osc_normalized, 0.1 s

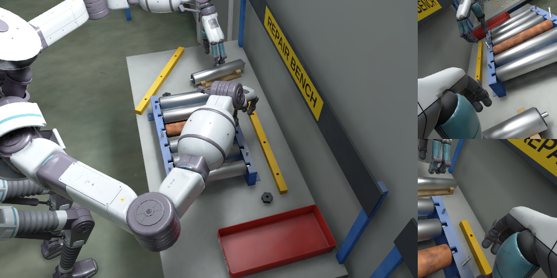R 789 -332 155, 6 1 -100, 93 36 6, 50, tips 21 23 153, 34 93 154, 9 93 155. L 892 34 129, -1 -1 -100, 4 100 -1, 66, tips 21 -15 153, 34 -101 154, 9 -101 154. Base. Camera 178 -1118 1224, 33 55 -77, 85 -52 -1

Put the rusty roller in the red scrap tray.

[-0.060, 0.051, 0.018, 0.002, 0.007, 0.098, 0.16, 0.000, 0.000, 0.000, 0.000, 0.000, 0.000, 0.000, 0.000, 0.000, 0.046, -0.021, 0.006, 0.004, 0.013, -0.034, -0.11, 0.000, 0.000, 0.000, 0.000, 0.000, 0.000, 0.000, 0.000, 0.000, 0.000, 0.000, 0.000]
